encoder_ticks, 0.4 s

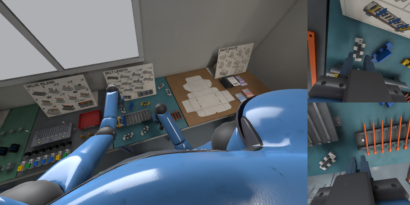R joints -15 -8 115 0 -106 14, 373 -138 69, 2 1 -100, 1 -100 -1, 13. L joints -9 30 64 0 -94 15, 606 133 65, 0 0 -100, 11 -99 0, 30. Torso joints 787. Base. Camera 96 -19 848, 51 -14 -85, -27 -96 0
1881,1955,3356,2049,845,2212,13,1947,2389,2772,2048,983,2221,30,787,0,0,2048

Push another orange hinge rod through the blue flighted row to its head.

1924,1935,3364,2044,848,2167,13,1948,2389,2773,2049,983,2220,30,787,0,0,2048
